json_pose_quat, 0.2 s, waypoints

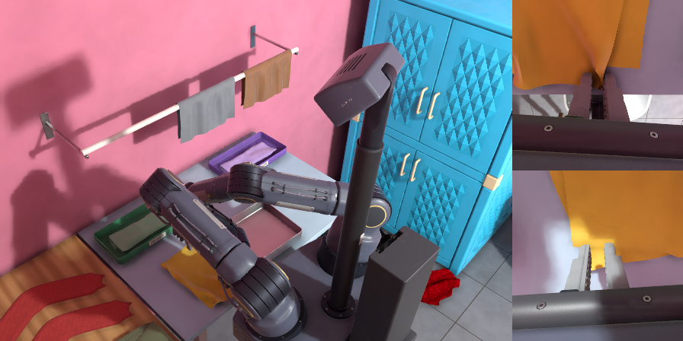R 520 67 45, 0 0 -100, 0 100 0, 14. L 300 65 14, 0 0 -100, -6 -100 0, 12. Base. Camera -445 721 1351, 54 -53 -65, -69 -72 2
{"right": {"position": [0.520, 0.067, 0.045], "rotation": [0.002, -0.001, -1.000, 0.000], "gripper": 0.014}, "left": {"position": [0.300, 0.065, 0.014], "rotation": [0.000, -1.000, 0.028, -0.001], "gripper": 0.012}, "base": [0.000, 0.000, 0.000]}

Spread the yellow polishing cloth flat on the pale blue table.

{"right": {"position": [0.520, 0.067, 0.044], "rotation": [0.000, -0.006, -1.000, 0.001]}, "left": {"position": [0.300, 0.067, 0.011], "rotation": [-0.001, -1.000, 0.027, 0.003], "gripper": 0.010}, "base": [-0.001, 0.000, 0.000]}
